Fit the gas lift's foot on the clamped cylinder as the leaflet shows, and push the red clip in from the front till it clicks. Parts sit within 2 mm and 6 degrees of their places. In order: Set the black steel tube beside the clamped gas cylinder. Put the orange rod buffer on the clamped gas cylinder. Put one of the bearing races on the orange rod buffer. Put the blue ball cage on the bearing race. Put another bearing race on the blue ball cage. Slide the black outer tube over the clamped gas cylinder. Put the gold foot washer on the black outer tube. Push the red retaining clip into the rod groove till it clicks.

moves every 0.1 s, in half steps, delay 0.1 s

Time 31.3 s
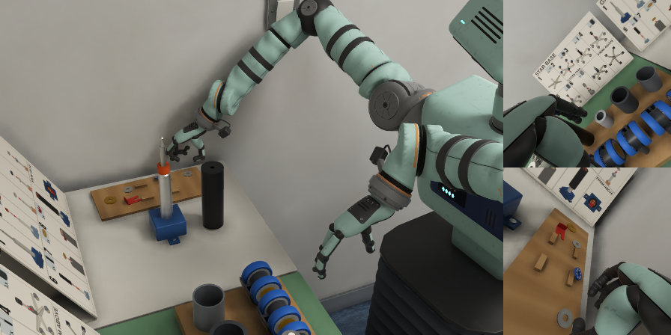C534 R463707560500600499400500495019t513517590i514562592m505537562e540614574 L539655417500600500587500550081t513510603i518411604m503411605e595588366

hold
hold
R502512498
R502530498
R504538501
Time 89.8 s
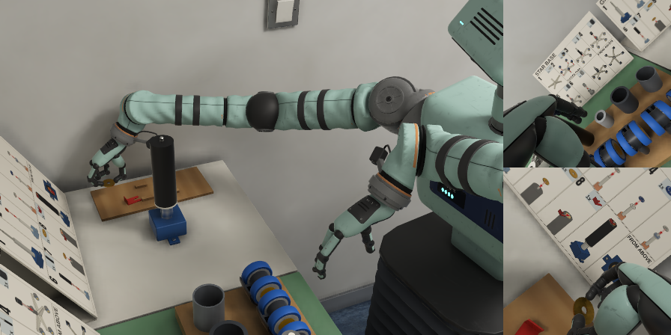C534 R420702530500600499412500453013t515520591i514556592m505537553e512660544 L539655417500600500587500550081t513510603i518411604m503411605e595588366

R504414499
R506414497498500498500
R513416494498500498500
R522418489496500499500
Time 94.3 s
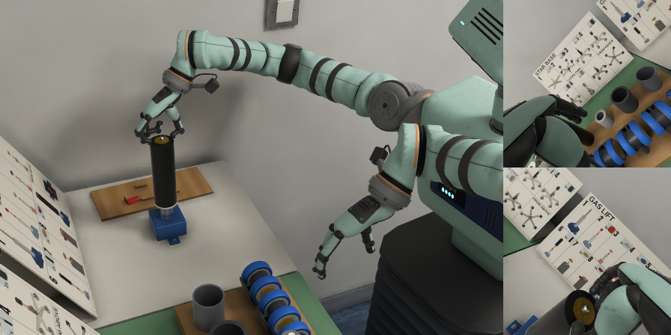C534 R457660507507599492412502453025t513513590i513566591m505537562e526641568 L539655417500600500587500550081t513510603i518411604m503411605e595588366

R504486499
R504476501
R502474500
R502478498
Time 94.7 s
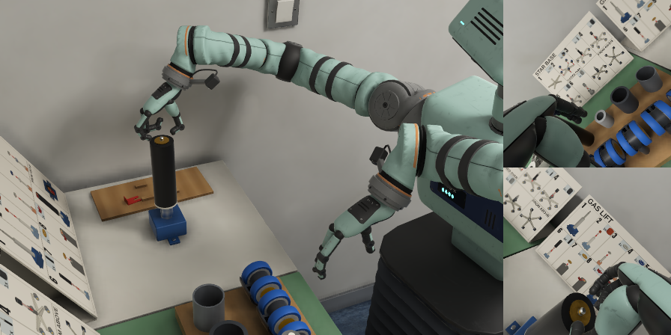C534 R457657507507599492412502453025t513513590i513566591m505536562e526639568 L539655417500600500587500550081t513510603i518411604m503411605e595588366

R504484499
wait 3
Rt500500501i500500502
Rt501497506i500505508m499501509
Rt501489512i502514513m499508527
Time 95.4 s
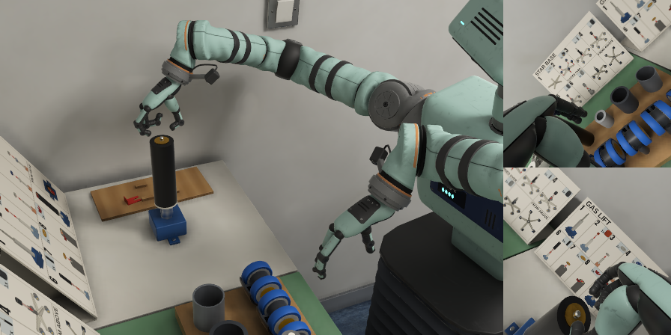C534 R457655506507599492412502453025t513513591i513566592m505536562e525638567 L539655417500600500587500550081t513510603i518411604m503411605e595588366

Rt502481512i503519511m498532540
Rt501480507i504514505m499551532
Rt499487502i502506501m499545516
Ri502503499
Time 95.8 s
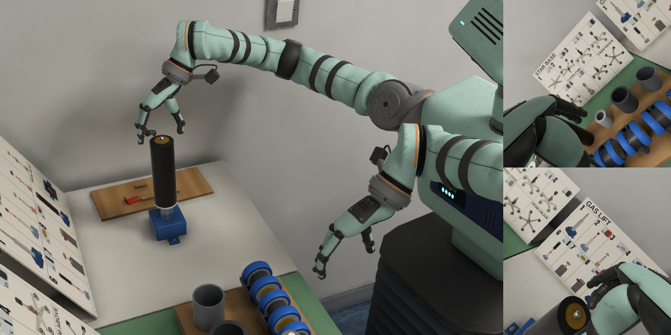C534 R457655506507599492412502453066t515496604i516586605m504563603e525638567 L539655417500600500587500550081t513510603i518411604m503411605e595588366

Rt498498499m500510499
hold
R493496509t499506501i501496500m500494500
R472496524502500502500t500511501i500490500m500488500
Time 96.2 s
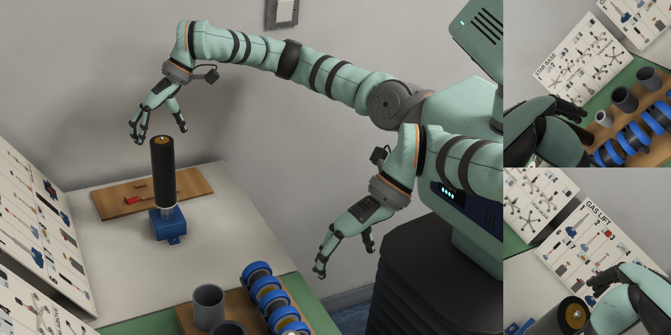C534 R457655506507599492412502453080t513490603i517586605m503589605e525638567 L539655417500600500587500550081t513510603i518411604m503411605e595588366

R450500541504500503500t500516501i500491500m500488500
R434506553504500503500t500513500i500494499m500488500
R427520559505500505500t500512500i500493499m500488500
R430536557505500505500t500513500i500490500m500488500
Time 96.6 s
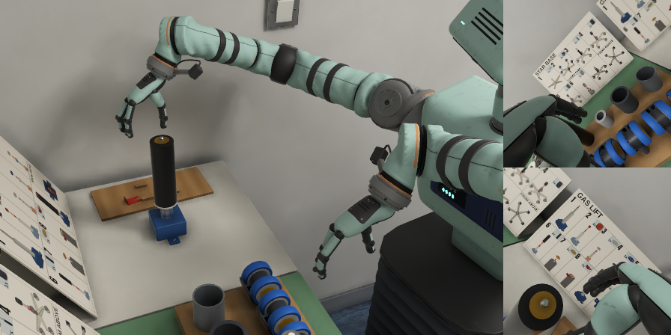C534 R444656517506600494412502452056t513506604i518575606m503574605e520641562 L539655417500600500587500550081t513510603i518411604m503411605e595588366

R441556548505500505500t500513500i500490500m500488500
R457576536505500507500t500511500i500489500m500488500
R472592524505502505500t500510500i500488500m500488500
R486600514505502505500t500503500m500495500
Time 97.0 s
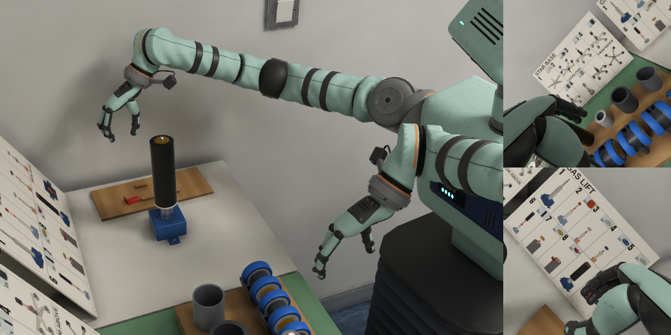C534 R432668526503600496412501452031t513519605i517564606m503561605e518647557 L539655417500600500587500550081t513510603i518411604m503411605e595588366

R497602506t500503500i500493500m500496500
R502598502503500505500i500498499
R504584501t500506498i500496498m500497499
R504562499t500501500i500499500m500499500
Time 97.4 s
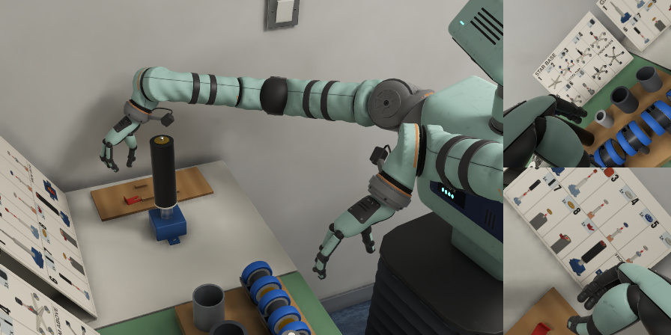C534 R430691528501600499412500453018t513523605i517554606m503554605e520658557 L539655417500600500587500550081t513510603i518411604m503411605e595588366

R504536499t500504499i500496500m500498500
R504512499t501508498i500493499m500497499
Rt500501500i500499500m500499500
Rt500497501i500503500m500501500
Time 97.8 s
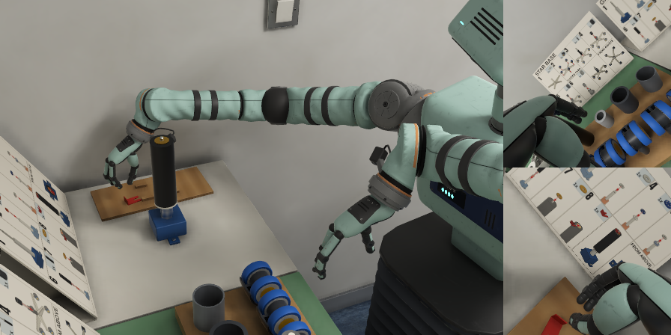C534 R430701528500600500412500453010t513528603i517550605m503552605e521662556 L539655417500600500587500550081t513510603i518411604m503411605e595588366

R502496500502500500500i500505501
hold
hold
R504512499
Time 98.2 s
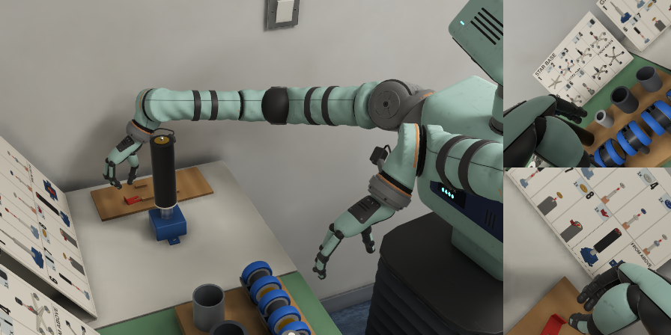C534 R430701528500600500412500453014t513526604i517553605m503553605e521662556 L539655417500600500587500550081t513510603i518411604m503411605e595588366

R504530499
R504538501
R504540501500502502500
R504532501
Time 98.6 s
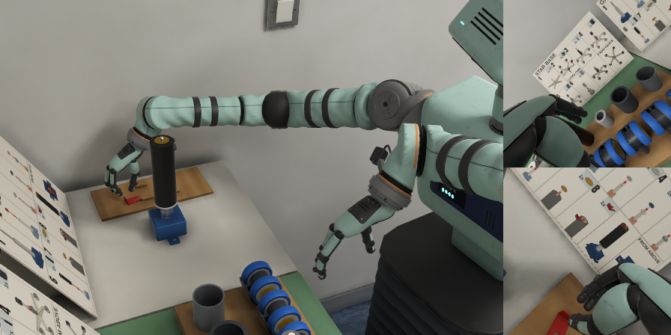C534 R430707528500600500412500453015t513525604i517553605m503553605e521665555 L539655417500600500587500550081t513510603i518411604m503411605e595588366

R502518500
hold
R504498499
hold
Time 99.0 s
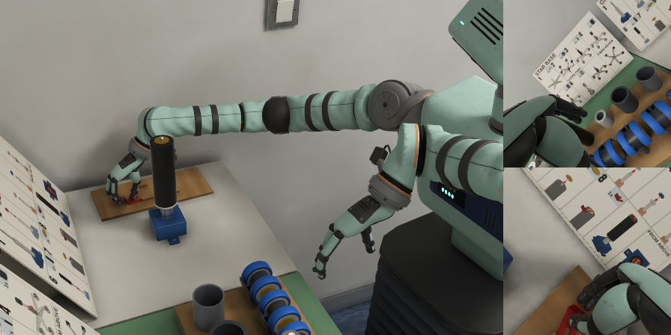C534 R430713528500600500412500453015t513525604i517553605m503553605e522668554 L539655417500600500587500550081t513510603i518411604m503411605e595588366

hold
Rt500503500i500497500m500498500
Rt500505500i500495500m500495500
Rt500505500
Rt500505500i500495500m500495500
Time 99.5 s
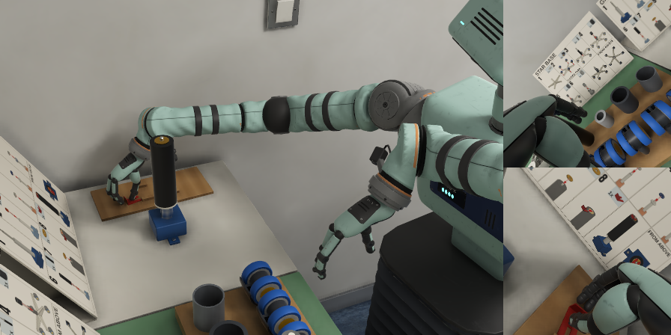C534 R430713528500600500412500453011t513527604i517551605m503551605e522668554 L539655417500600500587500550081t513510603i518411604m503411605e595588366

Rt500504500i500495500m500495500
Rt500504500i500495500m500495500
Rt500505500i500495500m500495500
Rt500502500i500498500m500499500
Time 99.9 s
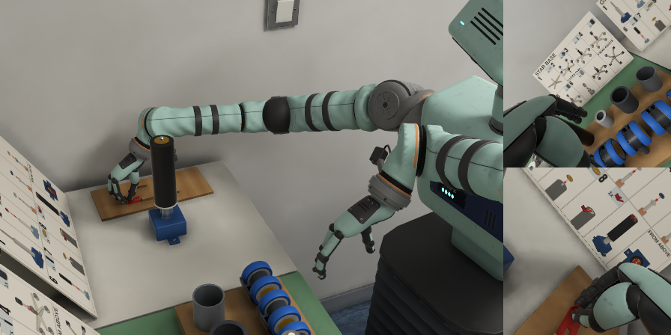C534 R430713528500600500412500453000t513532605i518546606m503545606e522668554 L539655417500600500587500550081t513510603i518411604m503411605e595588366

Rt500506498i500496498m500498499
Rt501511495i499492496m501497497
Rt501514494i499492496m501496497
R504492499i499494496
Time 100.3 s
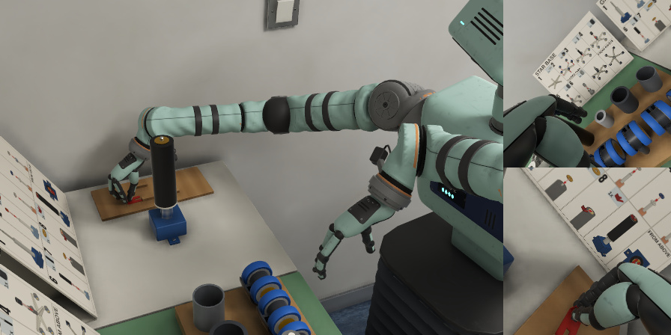C534 R430713528500600500412500453000t513533605i517543606m503544605e522668554 L539655417500600500587500550081t513510603i518411604m503411605e595588366

R504476499
R510462501
R538468501500508500500t502512495i500492496
R569482499500516500500
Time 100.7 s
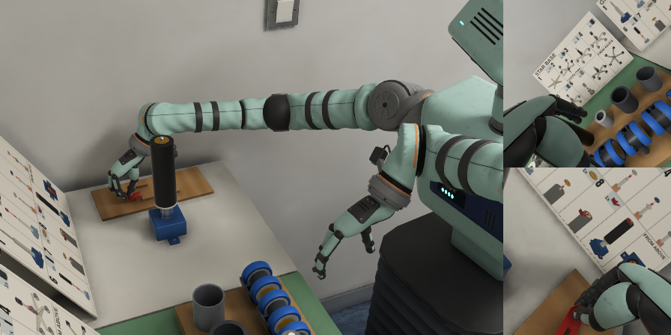C534 R430709528500600500412500453000t513534604i517544605m504544605e522666556 L539655417500600500587500550081t513510603i518411604m503411605e595588366

R585492500498524500500e560494565
R587498500498532500500e557492556
R577500499498538498500e545490541
R563500499500544498500
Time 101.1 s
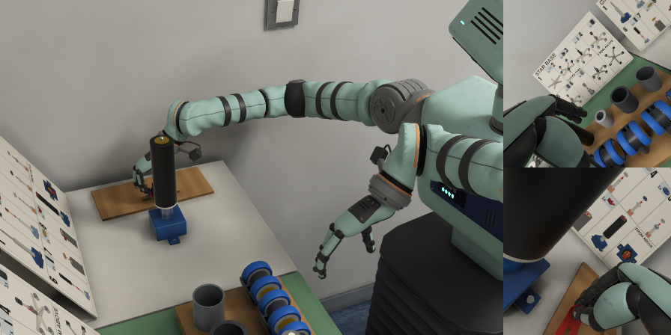C534 R447707528499600500405499470000t513535604i517544605m504544605e535664570 L540655417500600500587500550081t513510603i518411604m503411605e595588366

R553500499500548498500
R546500500500548500500
R540498500500548500500
R536498499500548500500
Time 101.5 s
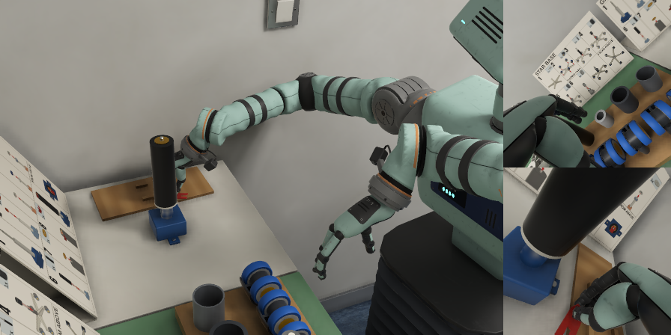C534 R459708528499600500400499504000t513535604i517544605m504544605e540662575 L539655417500600500587500550081t513510603i518411604m503411605e595588366

R534498501500548498500
R532498500500548498500
R531498498500546500500
R533498498500546500500
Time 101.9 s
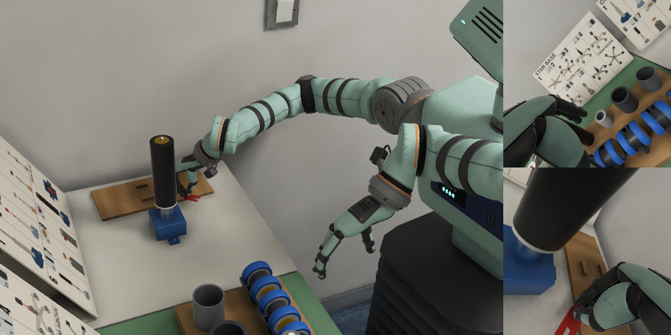C534 R466708529500600500408500540000t513535604i517544605m504544605e540664574 L539655417500600500587500550081t513510603i518411604m503411605e595588366

R533498498500548498500
R531500498500548498500
R528504500502544498500
R524510499502538498500
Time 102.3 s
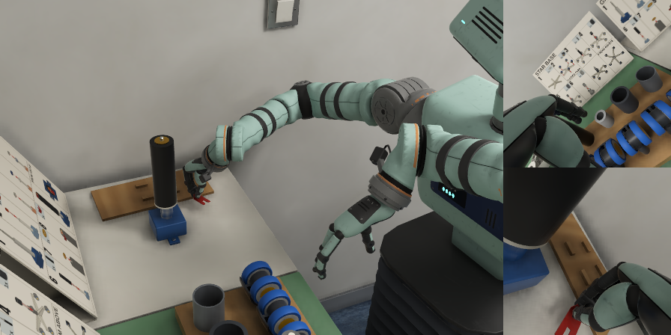C534 R472709529500600500428500570000t513535604i517544605m504544605e537667571 L539655417500600500587500550081t513510603i518411604m503411605e595588366

R518520499500528500500
R512526500500516500500
R508518499
hold
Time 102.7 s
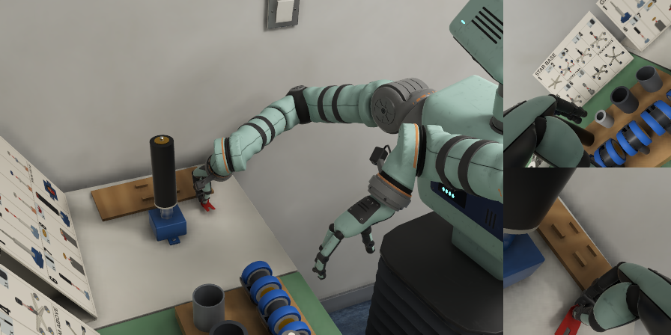C534 R476714529500600500445500583000t513535604i517544605m504544605e535669568 L539655417500600500587500550081t513510603i518411604m503411605e595588366

hold
hold
Rt500506498i500496498m500498499
Rt500499500i500499500m500499500
Ri500501500m500501500
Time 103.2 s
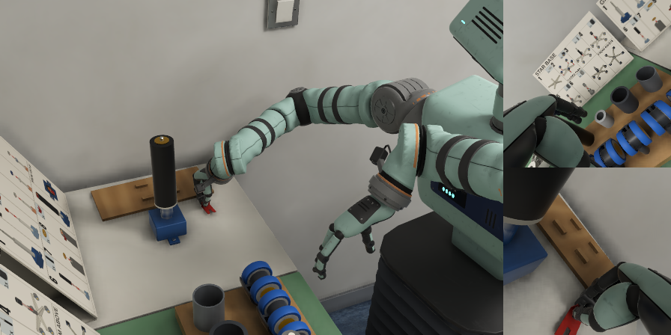C534 R476715529500600500445500583000t513534604i517545605m504544605e536669568 L539655417500600500587500550081t513510603i518411604m503411605e595588366

Rt500499500i500502500m500502500
Rt500499500i500502500m500503500
Rt500498500i500503500m500503500
R502496500t500492500i500508500m500508500
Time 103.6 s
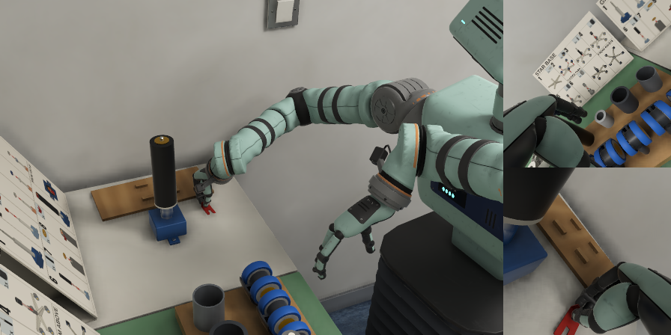C534 R476715529500600500445500583001t513532604i517547605m504547605e536669568 L539655417500600500587500550081t513510603i518411604m503411605e595588366

Rm500508500
Rt500494500
Rt500497500
hold
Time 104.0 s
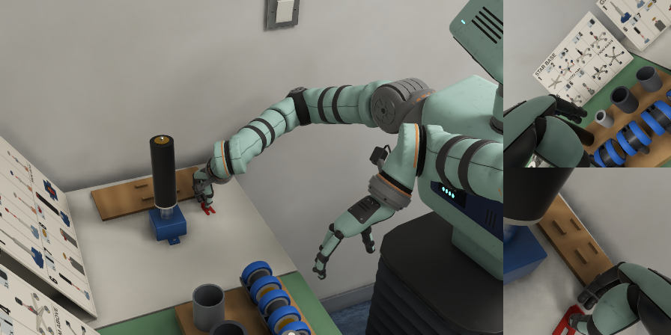C534 R476715529500600500445500583017t513525604i517554605m504555605e536669568 L539655417500600500587500550081t513510603i518411604m503411605e595588366

hold
Rm499500500
Rt500499500i501501500
R502484498500498500500
R502466498500492500500
R504462501500476500500e512490516
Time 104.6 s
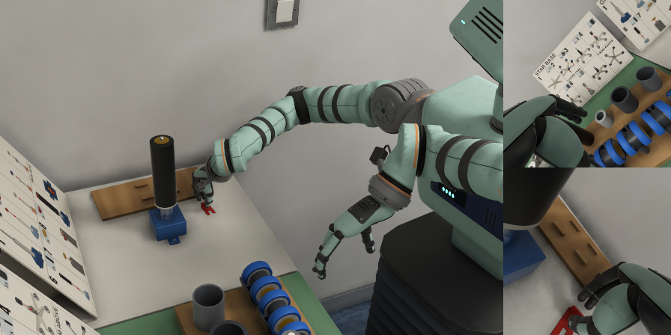C534 R476713529500600500444500583018t513524604i518555605m503555605e535669568 L539655417500600500587500550081t513510603i518411604m503411605e595588366

R504474501500456500500e529498524
R504486499500442500500
R504490501500438502500
R504492501500438502500
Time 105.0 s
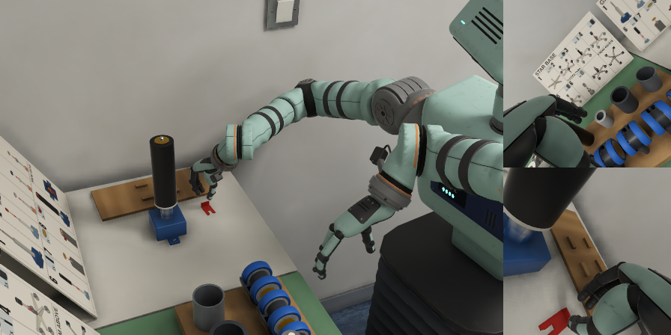C534 R477708529501600500419500558019t513524604i518555605m503555605e541666574 L540655417500600500587500550081t513510603i518411604m503411605e595588366

R504492499500436500500
R504492499500436500500
R502492500500438500500
R504492501498438500500
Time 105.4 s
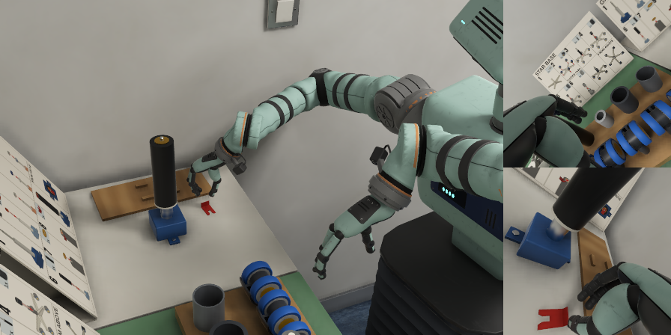C534 R477707529500600501401500513019t513524604i518555605m503555605e549662581 L539655417500600500587500550081t513510603i518411604m503411605e595588366

R504492501498438500500
R504492501500438502500e519490511
R504492501500436502500e511488508
R504492501500436500500e501486504
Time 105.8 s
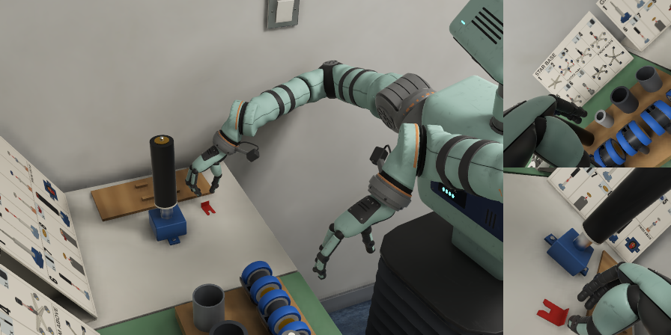C534 R477706529500600500406500466019t513524604i518555605m503555605e555658584 L540655417500600500587500550081t513510603i518411604m503411605e595588366

R502492500500438500500e494494499
R504492501500438500500e487500494
R504492499500436500500e481504491
R504492499500436500500e474512486
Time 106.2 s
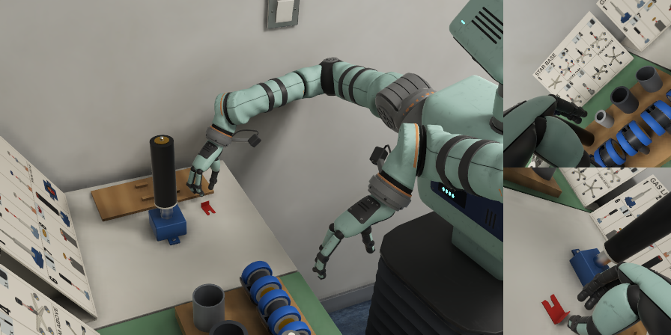C534 R477705529500600500433500426019t513524604i518555605m503555605e555656585 L539655417500600500587500550081t513510603i518411604m503411605e595588366

R504492499500436500500
R504492501500438500500
R504492501500438500500
R504490499500440500500
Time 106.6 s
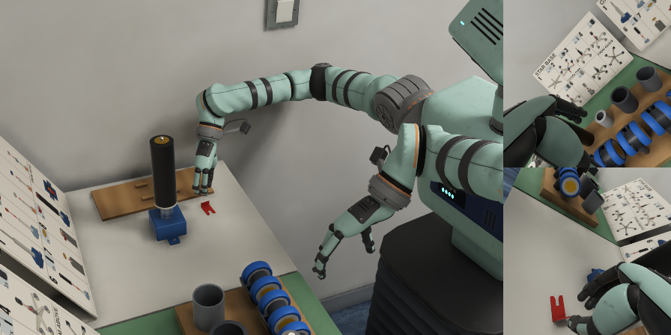C534 R478704529500600500475500403019t513524604i518555605m503555605e549659581 L539655417500600500587500550081t513510603i518411604m503411605e595588366

R504490499500442500500
R502492500502450500500
R502494500502464500500
R504494499500478498500
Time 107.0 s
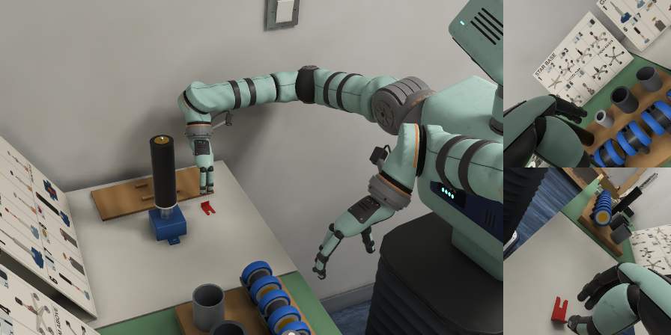C534 R478703529499600500516500401019t513524604i518555605m503555605e540658577 L539655417500600500587500550081t513510603i518411604m503411605e595588366

hold
hold
hold
R504514503502500502500
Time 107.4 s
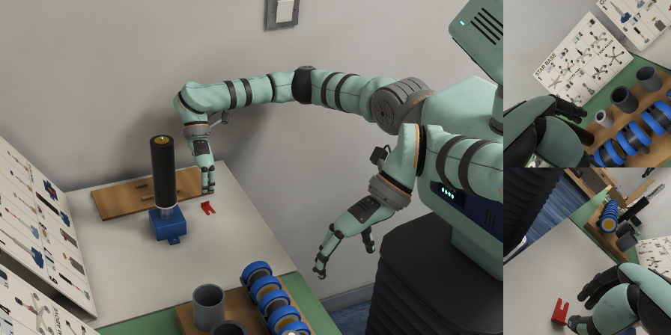C534 R478703529500600500522500403019t513524604i518555605m503555605e538658575 L539655417500600500587500550081t513510603i518411604m503411605e595588366

R503534505
R502542502
R502542502
R504532501
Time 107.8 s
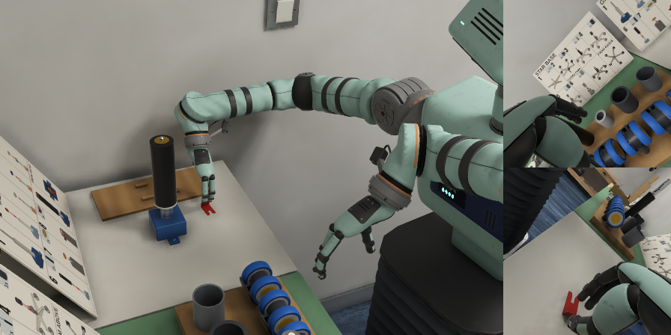C534 R478711529500600500522500403019t513524604i518555605m503555605e539662574 L539655417500600500587500550081t513510603i518411604m503411605e595588366

R504520501
R502506500
hold
hold
Rt500502500i500498500m500498500
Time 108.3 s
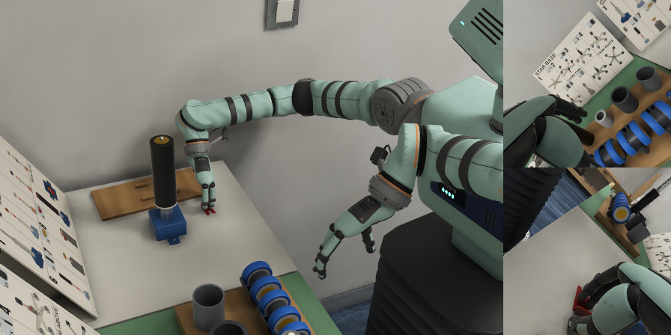C534 R478715530500600500522500403019t513524604i518555605m503555605e539665573 L539655417500600500587500550081t513510603i518411604m503411605e595588366

Rt500504500i500496500m500496500
Rm500496500
Rt500503500i500495500m500495500
Rt500503500i500495500m500495500
Rt500503500i500495500m500495500
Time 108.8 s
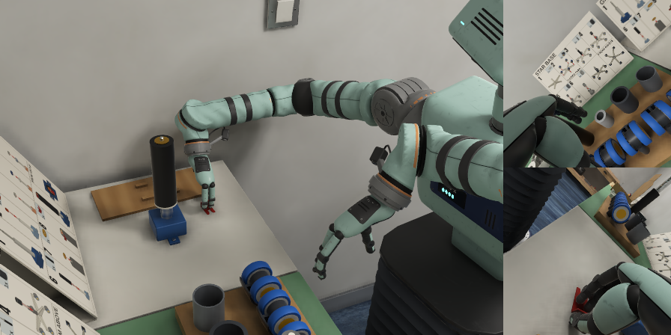C534 R478715530500600500522500403010t513527604i518551605m503550605e539665573 L539655417500600500587500550081t513510603i518411604m503411605e595588366

Rt500503500i499495500m500495500
Rt500499500i499494500m500495500
Ri500494500m500496500
Rt500503499i500498499m501499499
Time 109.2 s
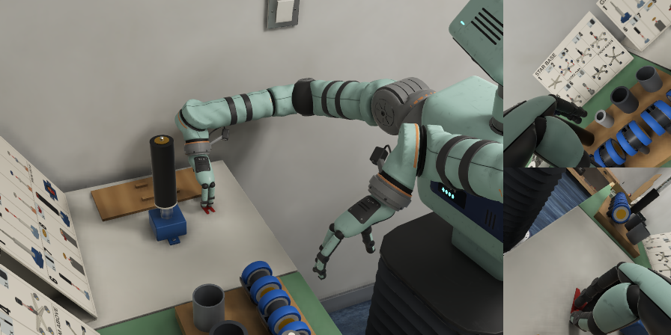C534 R478715530500600500522500403004t513528604i518546606m503544606e539665573 L540655417500600500587500550081t513510603i518411604m503411605e595588366

Rt501510498i500497498m501499499
Rt501515495i499495496m501498498
Rt501514496i499493496m500496498
Ri499492496m500495498
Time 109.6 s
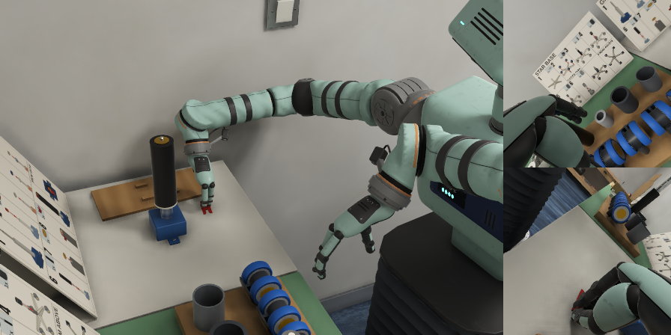C534 R478715530500600500522500403000t513532603i517542605m504543605e539665573 L539655417500600500587500550081t513510603i518411604m503411605e595588366

hold
Rt501511496m500495498
hold
R502494498
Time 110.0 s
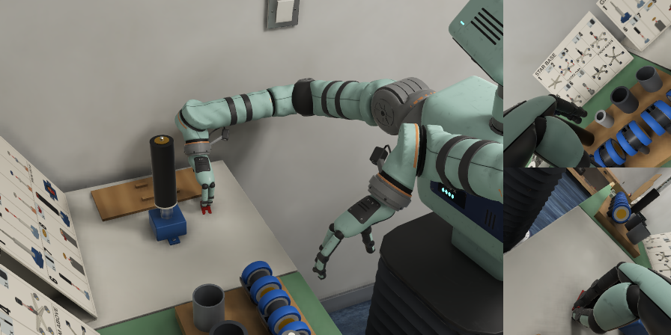C534 R478715530500600500522500403000t513533604i517542605m503543605e539665573 L539655417500600500587500550081t513510603i518411604m503411605e595588366

R502476498
R504456501500502500500
R504434501500514500500
R502416498500528500500
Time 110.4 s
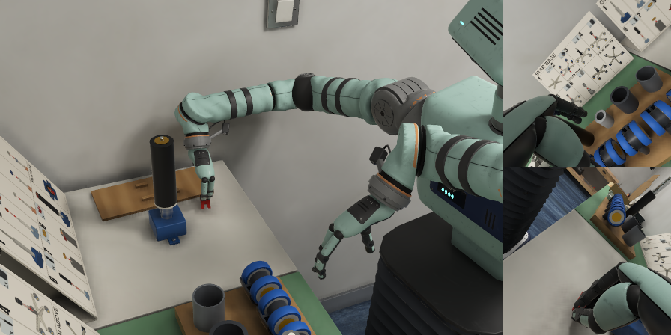C534 R478709530500600500520500402000t513533604i517543605m503542605e539662574 L539655417500600500587500550081t513510603i518411604m503411605e595588366

R504408499500534500500
R504408499500538500500
R502408498500540500500
R501408496498540500500
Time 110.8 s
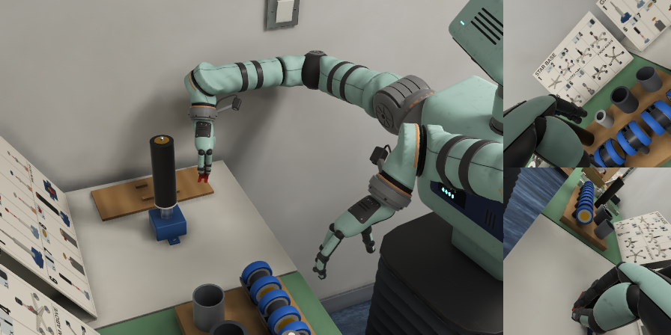C534 R478690530499600501493501400000t513533604i517543605m503542605e543650580 L540655417500600500587500550081t513510603i518411604m503411605e595588366

R497412492498542500500
R495416489500544500500
R492422483500544500500
R489430478500544500500
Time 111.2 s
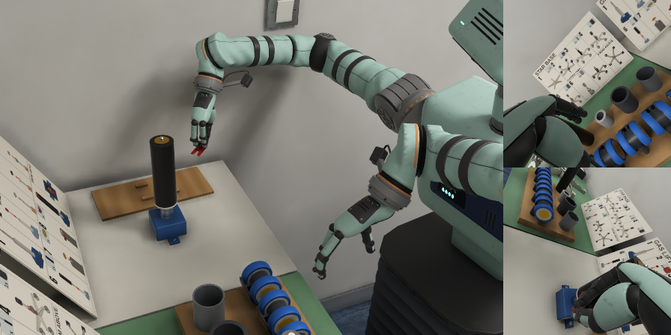C534 R477671528499600501461501408000t513533604i517543605m503542605e547640583 L539655417500600500587500550081t513510603i518411604m503411605e595588366

R485440476500546500500
R484446471500546500500
R482452467500546500500
R481456465500546502500
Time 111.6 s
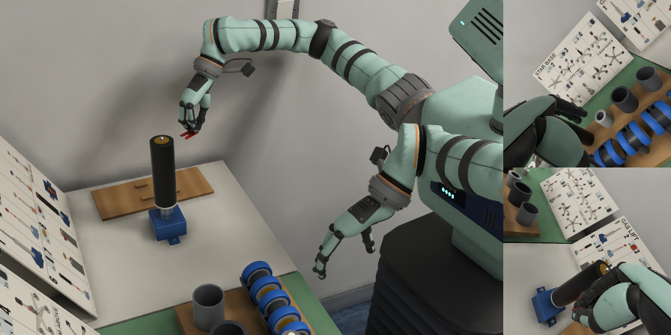C534 R473658522500600501431501427000t513533604i517543605m503542605e546631582 L539655417500600500587500550081t513510603i518411604m503411605e595588366

R480460467500544502500
R482462467498542502500
R485474474500534502500
R490486483500524500500
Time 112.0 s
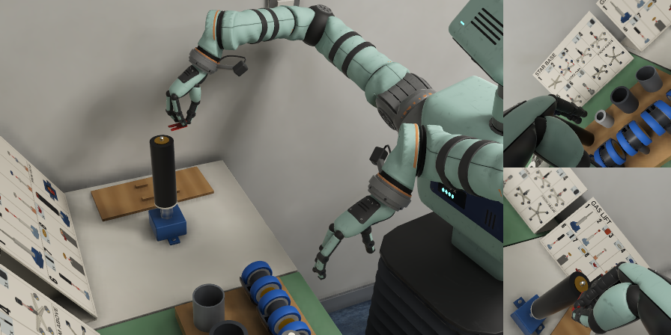C534 R468651515500600501412500453000t513533604i517543605m503542605e541620577 L539655417500600500587500550081t513510603i518411604m503411605e595588366

R497494492500512500500
R503496496500504502500t500511496
hold
hold
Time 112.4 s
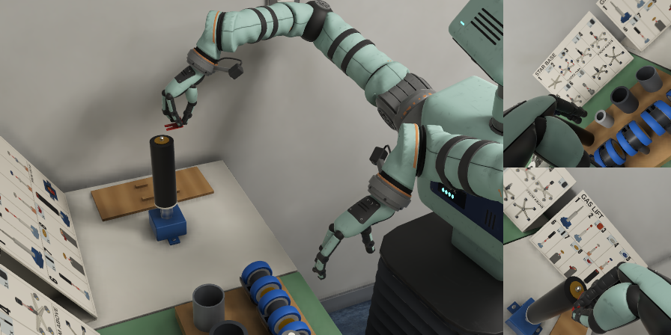C534 R467650513500600501408500461000t513533604i517543605m503542605e540617574 L539655417500600500587500550081t513510603i518411604m503411605e595588366

R503498496503498494500
R503502490506496489500
R502502488506494487500
R501504490508494487500
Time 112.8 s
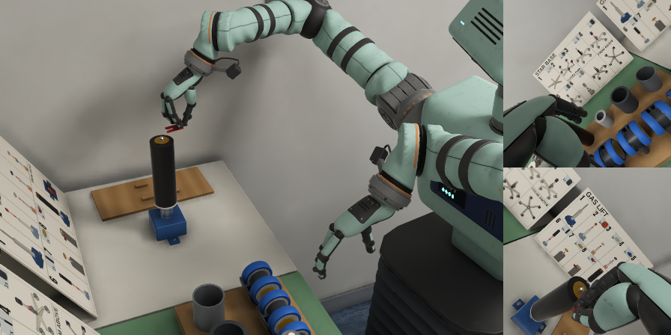C534 R467651512506600503409506459000t513533604i517543605m503542605e538614572 L539655417500600500587500550081t513510603i518411604m503411605e595588366

R501504490508496489500
R501504490505496491500
R495504491503498494500
R489504492
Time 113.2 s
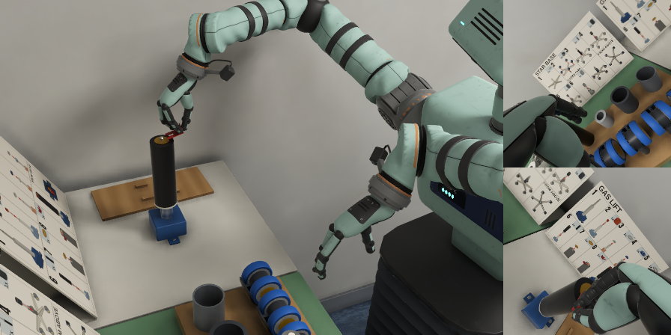C534 R466653510514599509411516457000t513533604i517543605m503542605e536609567 L539655417500600500587500550081t513510603i518411604m503411605e595588366

R489502492500500500500
R491500495
R495498495500500502500
R498498498497500504500
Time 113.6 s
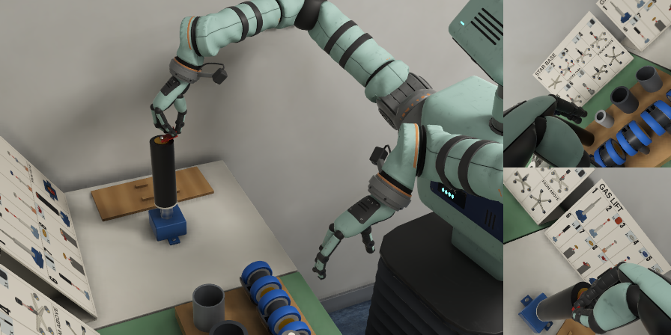C534 R463654508514599509411516457000t513533604i517543605m503542605e534606563 L539655417500600500587500550081t513510603i518411604m503411605e595588366

R502498498497500504500
R504496501499500504500
R504496501499500504500
R502498498497500504500
